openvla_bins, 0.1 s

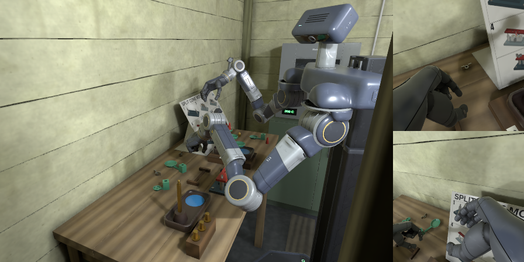R 71 -169 1248, -16 90 -40, -97 -7 22, 44, tips 15 17 124, 21 76 126, 4 77 126, -12 77 122, -27 79 109. L 16 88 1116, 22 72 66, 89 13 -44, 8, tips 15 -30 123, 16 -63 124, 6 -44 73, -10 -40 66, -21 -39 59. Base. Camera 547, -1 -94 -34

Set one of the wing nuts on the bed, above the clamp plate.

128 128 128 128 128 128 117 128 128 128 128 128 128 128 128 128 128 128 128 128 128 128 116 126 142 126 128 128 9 128 128 128 128 128 128 128 128 128 128 128 128 128 128 128 128 128 128
